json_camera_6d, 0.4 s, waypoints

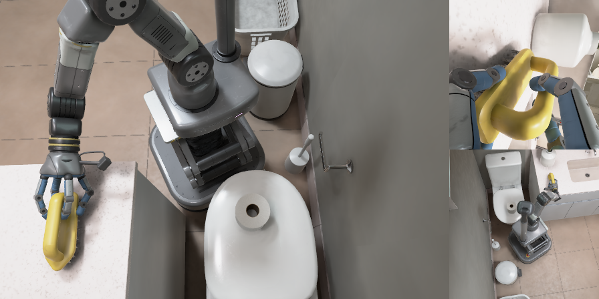R -342 132 656, -4 100 -1, -73 -3 -68, 45, tips 0 -35 123, 17 0 123, 0 23 125, -45 0 124. Camera 1096, -3 -34 -94
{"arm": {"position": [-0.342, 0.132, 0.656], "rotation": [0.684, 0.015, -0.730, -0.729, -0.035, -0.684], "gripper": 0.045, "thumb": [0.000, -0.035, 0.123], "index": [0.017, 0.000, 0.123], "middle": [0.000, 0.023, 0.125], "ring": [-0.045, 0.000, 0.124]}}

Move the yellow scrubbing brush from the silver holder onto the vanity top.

{"arm": {"position": [-0.342, 0.131, 0.653], "rotation": [0.684, 0.016, -0.729, -0.728, -0.034, -0.684], "gripper": 0.043, "thumb": [0.000, -0.043, 0.124], "index": [0.015, 0.000, 0.122], "middle": [0.000, 0.015, 0.123], "ring": [-0.032, 0.000, 0.123]}}
